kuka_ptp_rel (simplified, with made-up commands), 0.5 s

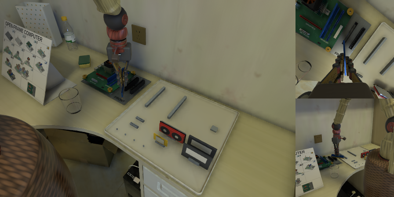R joints 12 27 38 85 -1 30 -27, 586 -114 880, -1 0 -100, 28 -96 0, 5. Torso joints 313. Base. Camera -2 -407 1379, 70 21 -68, 29 -96 0

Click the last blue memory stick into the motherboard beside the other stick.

PTP_REL {A1 -6.56, A2 9.27, A3 -5.29, A4 -11.53, A5 -0.06, A6 7.10, A7 35.09}
GRIP(0.0)
